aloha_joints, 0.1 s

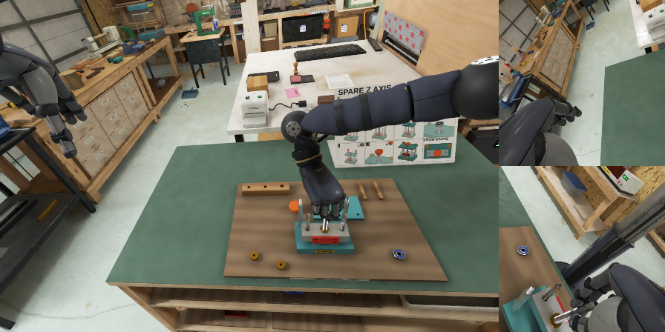R joints 72 30 -94 76 105 -99 -133, 460 -181 165, 1 -1 -100, -100 2 -1, 6, tips 15 36 125, 24 57 126, 6 55 126, -10 40 66, -22 39 59. L joints 85 45 -56 102 62 -97 46, 583 221 497, 0 0 -100, -100 0 0, 96, tips 15 12 123, 21 -106 124, 4 -106 125, -13 -107 122, -28 -104 102. Torso joints 906. Base. Camera 188 97 646, 72 -26 -64, -44 -89 -13
[1.478, 0.790, -0.978, 1.780, 1.090, -1.685, 0.809, 1.00, 0.015, 0.012, 0.123, 0.021, -0.106, 0.124, 0.004, -0.106, 0.125, -0.013, -0.107, 0.122, -0.028, -0.104, 0.102, 1.256, 0.526, -1.647, 1.321, 1.825, -1.720, -2.321, 0.06, 0.015, 0.036, 0.125, 0.024, 0.057, 0.126, 0.006, 0.055, 0.126, -0.010, 0.040, 0.066, -0.022, 0.039, 0.059, 0.906, 0.000, 0.000, 0.000]

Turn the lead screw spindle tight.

[1.478, 0.789, -0.979, 1.780, 1.089, -1.685, 0.809, 1.00, 0.015, 0.012, 0.123, 0.021, -0.106, 0.124, 0.004, -0.106, 0.125, -0.013, -0.107, 0.122, -0.028, -0.104, 0.102, 1.247, 0.542, -1.632, 1.324, 1.841, -1.700, -2.272, 0.00, 0.016, 0.044, 0.123, 0.023, 0.053, 0.125, 0.006, 0.053, 0.125, -0.010, 0.040, 0.064, -0.021, 0.039, 0.059, 0.906, 0.000, 0.000, 0.000]
